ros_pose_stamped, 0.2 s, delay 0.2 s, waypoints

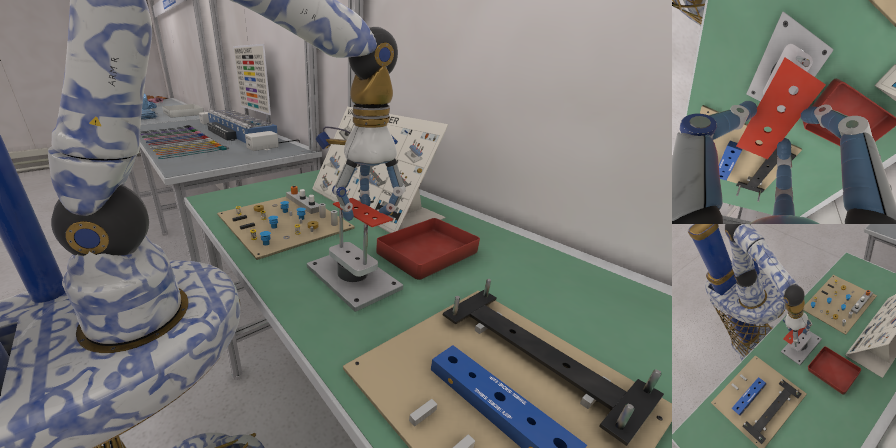R 460 -94 1018, 0 0 -100, 100 0 0, 51, tips 0 -43 147, 25 15 146, -25 14 145. Base. Camera 92 -544 1269, 49 75 -44, 83 -56 -1
pose: {position: {x: 0.4603, y: -0.0942, z: 1.0182}, orientation: {x: -0.707, y: -0.707, z: 0.002, w: 0.000}}
gripper: {position: 0.0512}
thumb: {thumb_x: 0.0000, thumb_y: -0.0425, thumb_z: 0.1466}
index: {index_x: 0.0254, index_y: 0.0152, index_z: 0.1458}
middle: {middle_x: -0.0248, middle_y: 0.0144, middle_z: 0.1454}
base: {forward: 0.0000, left: 0.0000, turn_left: 0.000}

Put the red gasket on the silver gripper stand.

pose: {position: {x: 0.4614, y: -0.0854, z: 1.0162}, orientation: {x: -0.706, y: -0.708, z: -0.001, w: 0.002}}
gripper: {position: 0.0361}
thumb: {thumb_x: 0.0000, thumb_y: -0.0327, thumb_z: 0.1448}
index: {index_x: 0.0222, index_y: 0.0077, index_z: 0.1438}
middle: {middle_x: -0.0234, middle_y: 0.0087, middle_z: 0.1441}
base: {forward: 0.0004, left: -0.0002, turn_left: 0.000}
